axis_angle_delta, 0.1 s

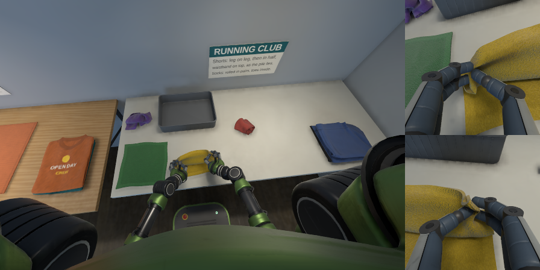R 444 -98 860, 84 11 -53, 18 -98 8, 0, tips 0 -6 141, 12 7 144, -12 8 145. L 410 102 859, 78 10 -61, -10 -95 -29, 0, tips 0 6 141, 12 -7 144, -12 -9 144. Base. Camera 96 -7 1740, 48 -5 -87, -11 -99 0

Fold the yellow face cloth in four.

right position: 1.8 0.1 2.8; rotation: -0.66 0.75 -0.10 7.5; thumb: 0.0 2.2 -1.3; index: 0.0 -1.8 -1.0; middle: 0.0 -2.0 -1.1
left position: 2.0 0.1 2.7; rotation: 0.07 0.71 -0.70 6.8; thumb: 0.0 -2.2 -1.3; index: 0.0 1.8 -1.0; middle: 0.0 2.0 -1.0
base: 0.0 0.0 0.0
